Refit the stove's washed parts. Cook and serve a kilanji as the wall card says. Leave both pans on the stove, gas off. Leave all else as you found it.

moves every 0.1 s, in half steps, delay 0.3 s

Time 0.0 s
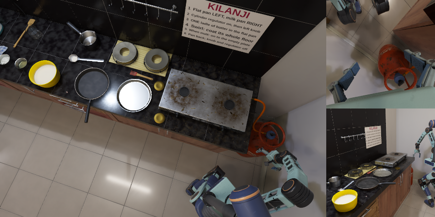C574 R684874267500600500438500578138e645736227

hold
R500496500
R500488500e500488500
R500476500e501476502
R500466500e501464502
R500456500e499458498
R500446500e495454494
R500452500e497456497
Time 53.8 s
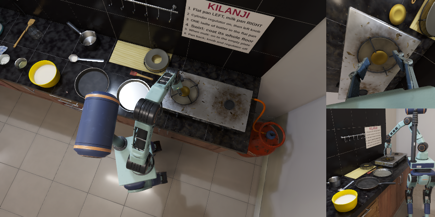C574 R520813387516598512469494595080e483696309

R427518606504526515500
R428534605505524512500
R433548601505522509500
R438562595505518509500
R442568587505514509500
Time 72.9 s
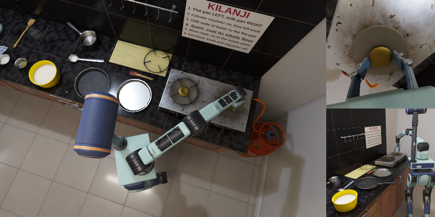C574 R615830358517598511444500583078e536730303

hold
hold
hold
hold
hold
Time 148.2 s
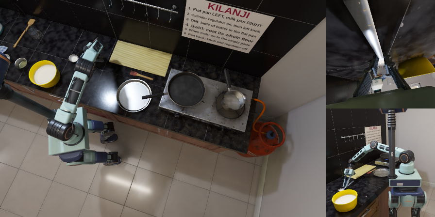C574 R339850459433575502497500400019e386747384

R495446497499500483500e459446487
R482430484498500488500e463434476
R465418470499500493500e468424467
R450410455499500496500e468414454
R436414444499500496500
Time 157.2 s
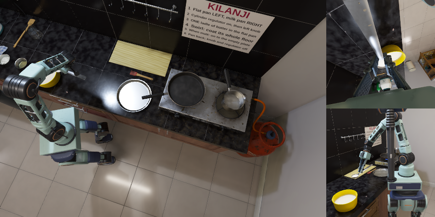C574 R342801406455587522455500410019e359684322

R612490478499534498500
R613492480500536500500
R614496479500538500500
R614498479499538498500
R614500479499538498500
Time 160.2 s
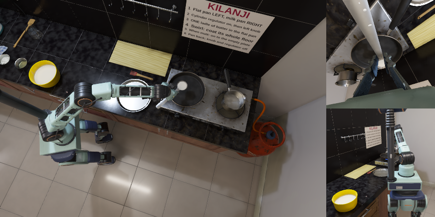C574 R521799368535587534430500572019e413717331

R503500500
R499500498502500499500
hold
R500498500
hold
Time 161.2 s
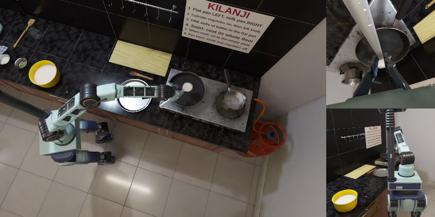C574 R526799367537587533434500575019e414719331

hold
hold
hold
R505510496494500499500
R508520491489500499500
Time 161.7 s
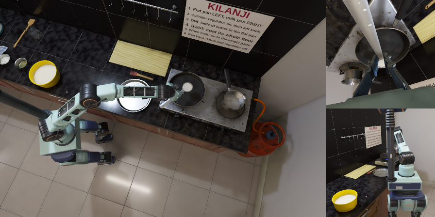C574 R526799367537587533434500575019e414719331

R505518496479498494500
R501510504470496491500e483516552
R498504510464496491500
R499506508461498490500
R499504506460496489500
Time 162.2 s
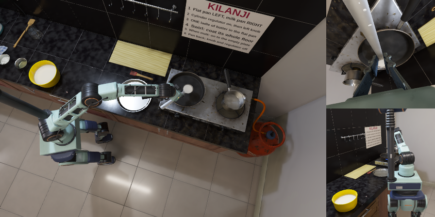C574 R527803366539589523433510573019e414722337

R498504507461494488500
R498504507460490483500
R498504504459488479500
R495504504459486479500
R497504505458486480500
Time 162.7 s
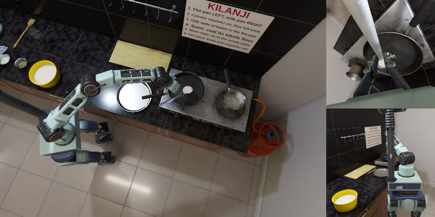C574 R526804368548588493432542561019e407729353

R498504504458486480500
R497504505459486479500
R495502504464488481500
R497502503469490484500
R500502503476494489500
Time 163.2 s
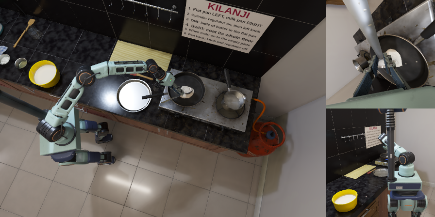C574 R526804369566569470437572529019e396737368

R500500503484496493500
R498500501
R499500498499498498500
hold
hold
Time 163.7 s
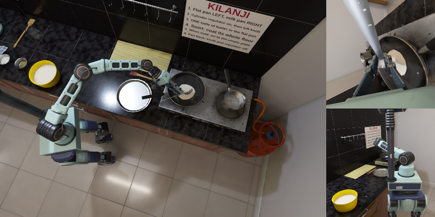C574 R525804371575553461445583506019e390745375

hold
hold
hold
hold
hold
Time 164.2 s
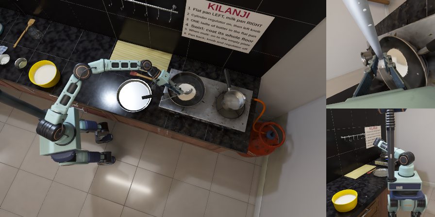C574 R525805370576553461445583506019e390745376

hold
hold
hold
R500496500512504505500e510486490
R499494498529506510500
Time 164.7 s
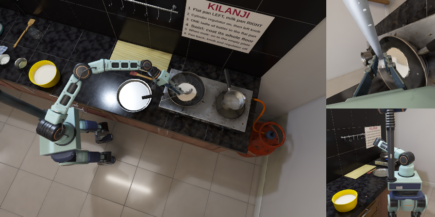C574 R525805370576553461445583506019e390745376

R499488498547510516500
R497484500559512521500
R497480500567512525500
R494478502573512528500
R478476511574508530500
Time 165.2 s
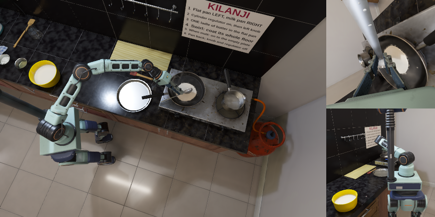C574 R525803370568567472439574530019e395732366

R457476523568498529500
R424480539550482523500e496430413
R397488554531468519500
R382496561516460513500
R379498558508456509500
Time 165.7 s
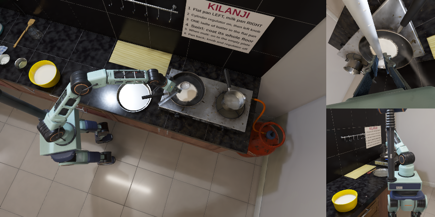C574 R518798373547586519428525565019e402711338

R379502555504454507500
R381502556504454507500
R379502558504452507500
R381502556504452507500
R379502555504450507500e486490499
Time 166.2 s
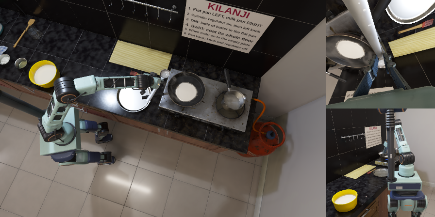C574 R487797388526586544407510536019e393699328

R381500554504450507500
R381500556505448509500
R382500555505446509500
R383502552505446509500
R384500554505446509500
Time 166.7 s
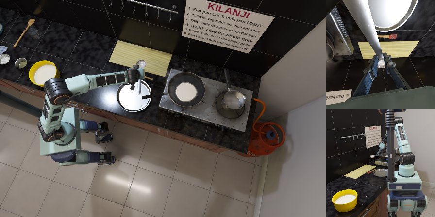C574 R455797404499585552400504492019e389696327

R381498554506446508500
R384500554506446508500
R385504553505448506500e506522542
R384512554504450507500e505526550
R384522554504454507500e506532552
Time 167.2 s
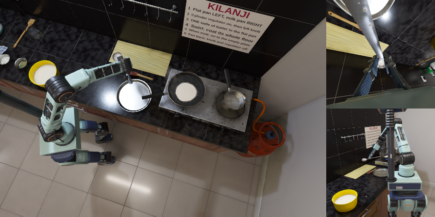C574 R423797419467581547417499444019e391699332

R388532550505456506500e506538555
R393542549505462506500e503542557
R397552548505466506500e500546560
R400562546504470505500
R405570545503474503500
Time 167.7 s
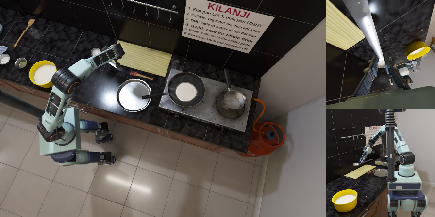C574 R392803433444577529450497413019e392708347

R406574543504478502500
R409576544505480503500
R411574542503480503500
R409576544503478503500
R411574542504478502500
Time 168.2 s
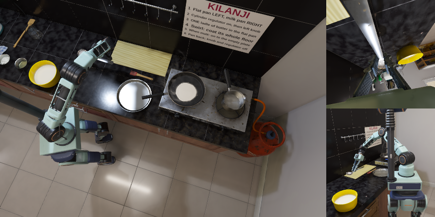C574 R365821446435574515475498403019e390724365

R418572539504480502500
R440568528503488503500
R464562516501494502500
R488546507
R497530503503500500521
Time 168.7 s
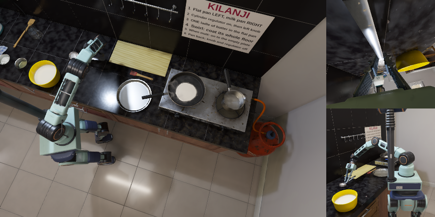C574 R342842457431572503495499400019e381748381

R500516500
R502504499500500500500
R500500500
hold
hold
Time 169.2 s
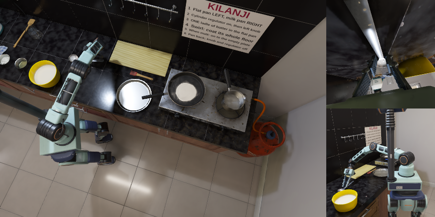C574 R339851458430572502497500400039e381754382

hold
hold
hold
R503470497e495474497
R511438494499498496510
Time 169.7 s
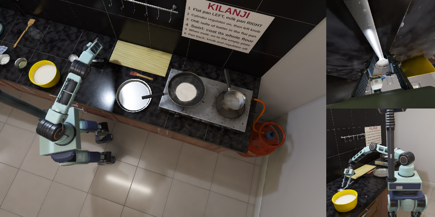C574 R339851458431572502497500400040e381754383

R536422478499492486500
R565424460495486475500
R592436445495482465500
R600450439494480461500
R604456435493480459500
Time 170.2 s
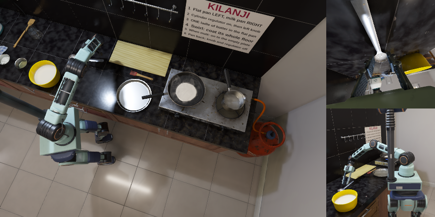C574 R344839455436577499501499400050e379739379

R607456435493478459500
R609454434493478459500
R607456435493478459500e470442470
R607456435493478459500
R609454437493478457500
